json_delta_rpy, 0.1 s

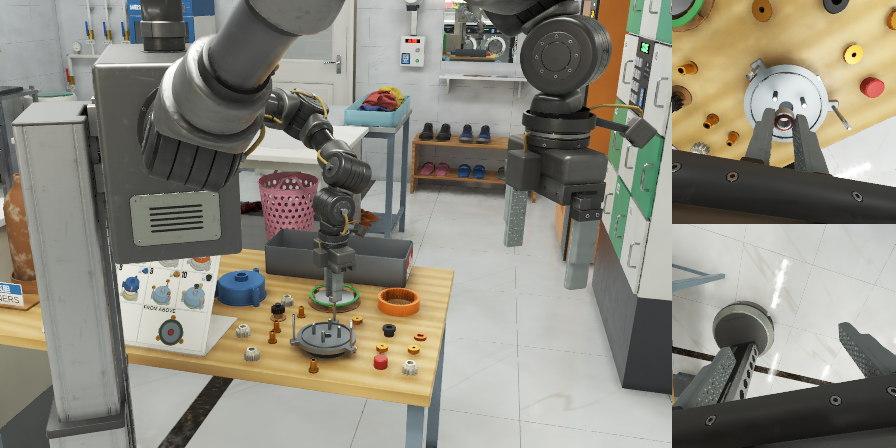R 415 -478 505, 0 0 -100, 0 -100 0, 110. L 385 258 126, 1 0 -100, 27 -96 0, 20. Base. Camera 30 -1045 765, 25 91 -33, 96 -26 1

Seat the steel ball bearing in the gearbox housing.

{"left": {"position": {"x": -4.4, "y": -2.6, "z": -17.7}, "grip": 0.00}}
